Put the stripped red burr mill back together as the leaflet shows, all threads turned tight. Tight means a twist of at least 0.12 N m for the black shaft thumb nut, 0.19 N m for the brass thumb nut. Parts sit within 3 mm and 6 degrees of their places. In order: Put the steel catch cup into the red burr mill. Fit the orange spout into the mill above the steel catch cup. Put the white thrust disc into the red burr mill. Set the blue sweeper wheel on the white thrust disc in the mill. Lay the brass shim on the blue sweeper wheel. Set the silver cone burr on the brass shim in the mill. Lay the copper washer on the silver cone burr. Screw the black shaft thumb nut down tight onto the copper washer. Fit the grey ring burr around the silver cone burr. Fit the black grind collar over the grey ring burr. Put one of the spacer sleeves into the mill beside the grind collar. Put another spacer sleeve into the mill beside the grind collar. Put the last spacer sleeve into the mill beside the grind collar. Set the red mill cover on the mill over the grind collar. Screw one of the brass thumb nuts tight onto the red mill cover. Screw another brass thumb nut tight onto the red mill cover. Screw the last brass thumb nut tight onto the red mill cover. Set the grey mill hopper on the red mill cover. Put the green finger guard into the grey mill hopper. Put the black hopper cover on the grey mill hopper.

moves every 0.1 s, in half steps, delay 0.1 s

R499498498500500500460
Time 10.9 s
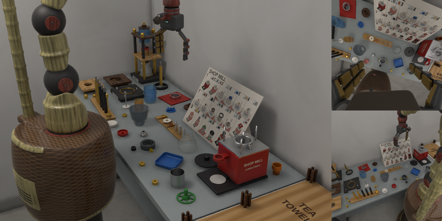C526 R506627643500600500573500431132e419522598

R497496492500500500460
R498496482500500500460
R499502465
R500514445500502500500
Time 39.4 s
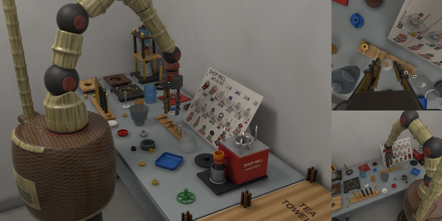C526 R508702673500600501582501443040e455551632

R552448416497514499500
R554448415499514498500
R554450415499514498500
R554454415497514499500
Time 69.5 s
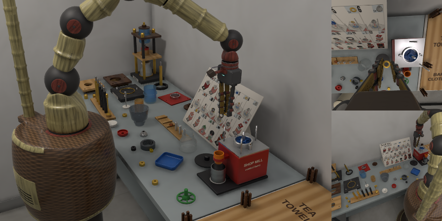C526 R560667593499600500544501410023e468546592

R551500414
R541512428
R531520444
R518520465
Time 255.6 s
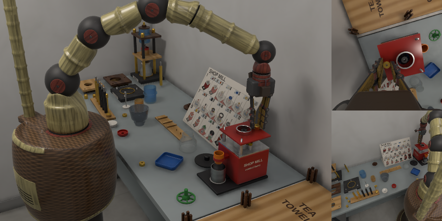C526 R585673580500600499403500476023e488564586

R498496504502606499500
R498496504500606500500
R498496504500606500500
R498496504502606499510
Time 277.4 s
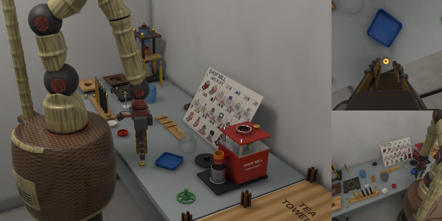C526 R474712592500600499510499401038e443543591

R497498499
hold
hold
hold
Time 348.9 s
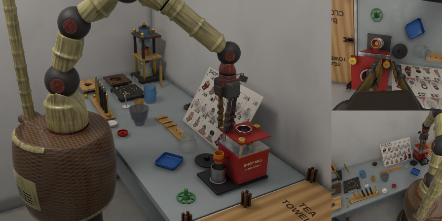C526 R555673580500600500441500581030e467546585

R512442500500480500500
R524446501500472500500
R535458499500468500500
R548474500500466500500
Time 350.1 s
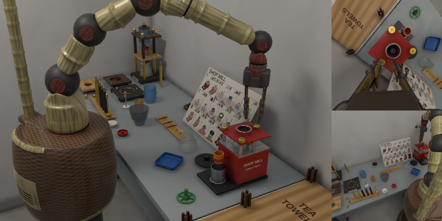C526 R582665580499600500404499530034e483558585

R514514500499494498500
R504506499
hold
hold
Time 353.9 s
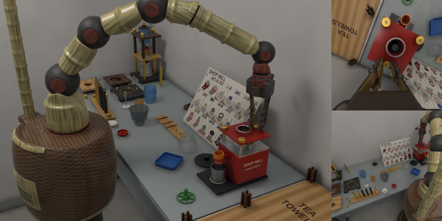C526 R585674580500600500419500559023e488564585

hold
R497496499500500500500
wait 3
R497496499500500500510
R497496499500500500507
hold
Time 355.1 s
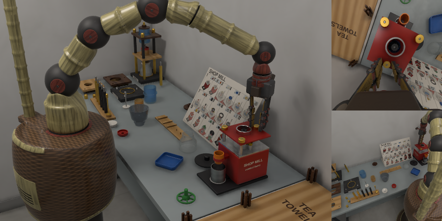C526 R586674580501600500421500561030e488564585

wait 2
R494484499
R493472500498500501540
R486460507500500500540
R474460519500498500540
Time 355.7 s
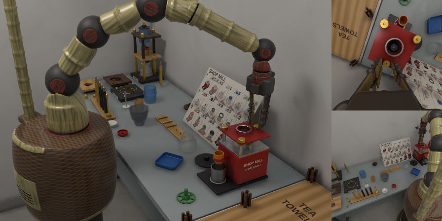C526 R585671580500600500421500561030e487563585

R456466536500494500540
R438482552500488500540
R424496564500482500540
R418502568500478500540
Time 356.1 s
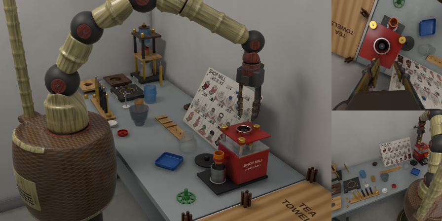C526 R575666588501600500417501556051e480555589

R416506572501474502540
R416508572501470502540
R416512572501470502540
R416514572500470500536
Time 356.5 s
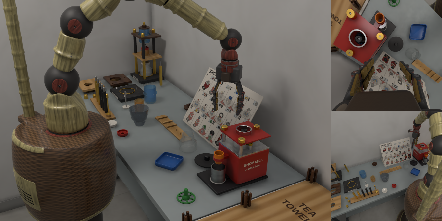C526 R560668602501600500409501541082e468547595

R416514572500470500500
R416514572501470502500
R416516569501470502500
R417518571501470502500
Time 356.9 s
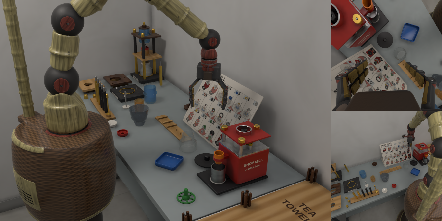C526 R541672619501600500401501517118e458541601

R417518571501470502500
R417518571501470502500
R416518569501470502500
R414520570501470502500
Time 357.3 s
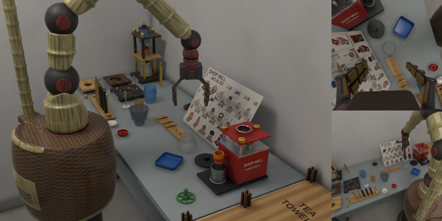C526 R526676633501600499400501497118e450539607

R417520571501470502500
R417520571501470502500
R417522571503470501500
R419522570503470501500
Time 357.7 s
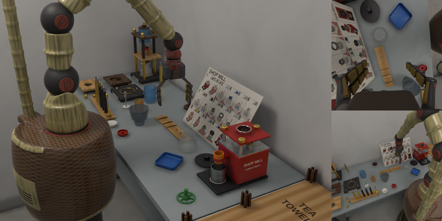C526 R508681648501600499403500475118e443538612

R419522570501470502500
R419524570501470502500
R420524571501470502500
R419526570502472503500
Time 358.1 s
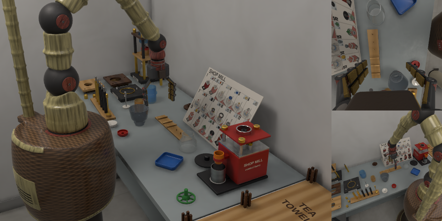C526 R489687665501600499413500451118e437539619

R421526569504476502500
R424528564503480501500
R435526557503486501500
R445524548501492502500
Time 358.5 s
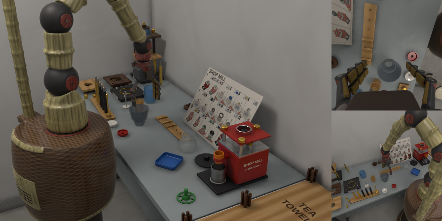C526 R474693678501600499421500438118e433541628

R464516533
R479510519
hold
R497500499
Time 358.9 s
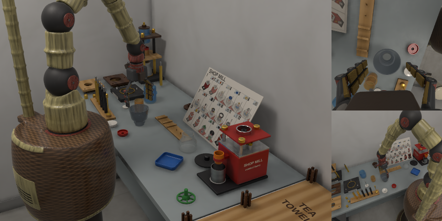C526 R465697686501600499424500435118e431544634

hold
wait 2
R501496497
R502496496
R504496495
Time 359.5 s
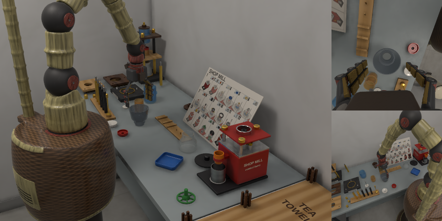C526 R465698686500600500424500435118e431544634

hold
hold
hold
R499506496
R501518494
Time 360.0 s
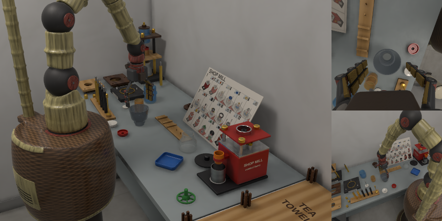C526 R466697686500600500424500436118e431544634

R501530494
R501534497
R501526497
R501512497503500501474
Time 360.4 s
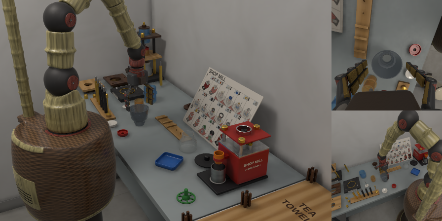C526 R466703685500600500424500436118e433547637

R501502497
hold
R501498497
hold
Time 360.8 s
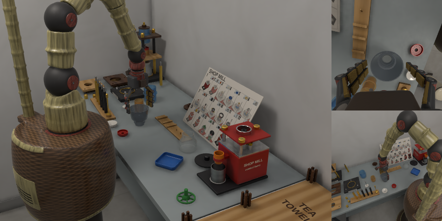C526 R466706685500600501424500436118e434548638

hold
hold
hold
hold
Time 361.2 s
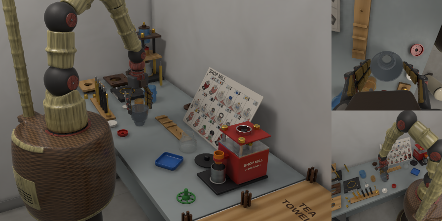C526 R466706685500600501424500436099e434548638

R503482493500498500500
R508466487
R522446476500496500490
R534434461500492500500
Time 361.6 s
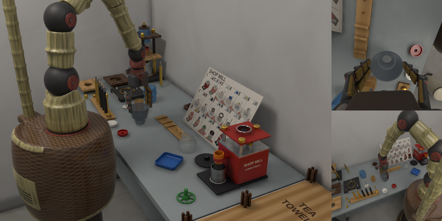C526 R467703685500600501424500435098e434546636

R547428448500488500500
R556432440499482498500
R562438433497478499500
R565442431497474499500
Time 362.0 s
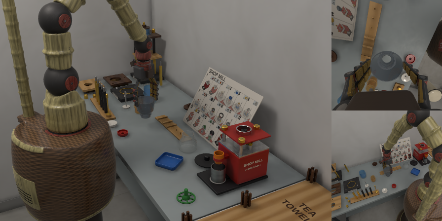C526 R476689675500600501430501428098e432539624

R567446427497472499500
R567448427499472498500
R569450426499472498500
R568454425497472499500
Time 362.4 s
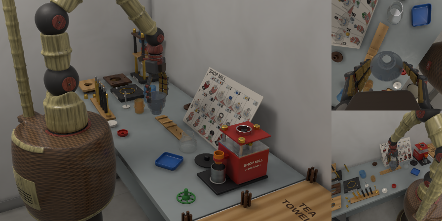C526 R490678660500600501445501416098e432534614

R571456425497472499500
R571456425497472499500
R571458425499472498500
R571458425499472498500
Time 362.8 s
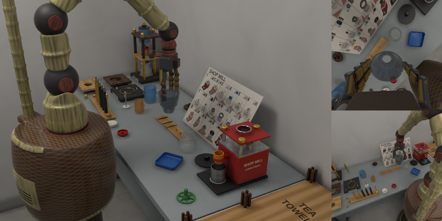C526 R504669645499600501464500407098e434532607

R570460424497472499500
R571462422497472499500
R572464424499470498500
R572464424499470498500
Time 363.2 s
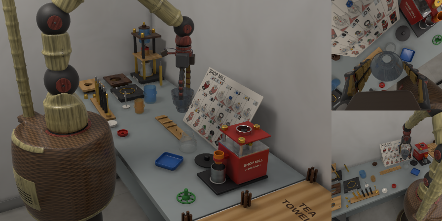C526 R517662631499600501481500402098e438532601

R571466425499472498500
R571468425497472499500
R571468425497472499500
R570470424499472498500
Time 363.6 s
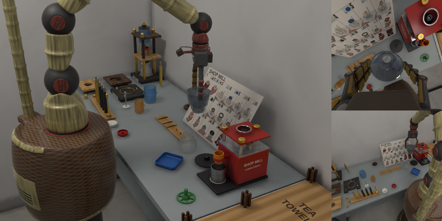C526 R535654613499600501505501400098e445533597

R570472424499472498500
R570474424499472498500
R571478422499474498500
R572482424499476498500
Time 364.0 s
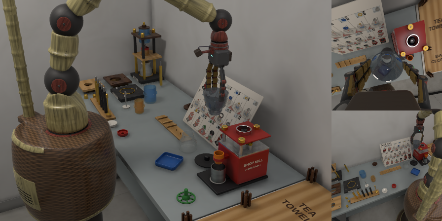C526 R550649596499600500526501403098e455537592

R571488425499478498500
R566496429499482498500
R553508439498488497500
R540518452498494497500
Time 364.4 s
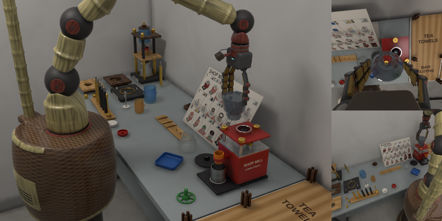C526 R566647580499600500542501409098e467543586

R523518473
R510514486499498498500
hold
R497500499
